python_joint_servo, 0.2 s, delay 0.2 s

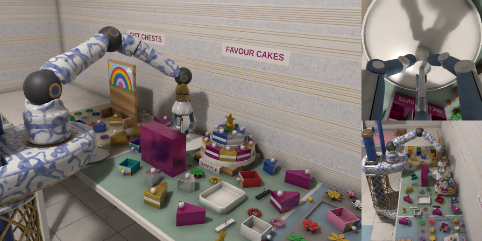R joints -19 65 -48 80 52 59 51, 603 -85 838, -1 0 -100, -2 -100 0, 22, tips 0 -19 146, 17 10 146, -16 9 146. Torso joints 558. Base. Camera -324 -982 1391, 67 65 -36, 70 -71 2
arm.servo_j([-0.337, 1.133, -0.841, 1.401, 0.912, 1.027, 0.892])
arm.gripper.move(0.022)
arm.move_thumb(0.000, -0.019, 0.146)
arm.move_index(0.017, 0.010, 0.146)
arm.move_middle(-0.016, 0.009, 0.146)
torso.move(0.558)
base.move(0.000, 0.000, 0.000)

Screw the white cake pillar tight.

arm.servo_j([-0.398, 1.206, -0.977, 1.396, 1.045, 1.106, 1.761])
arm.gripper.move(0.008)
arm.move_thumb(0.000, -0.007, 0.141)
arm.move_index(0.003, 0.000, 0.138)
arm.move_middle(-0.001, 0.001, 0.138)
torso.move(0.557)
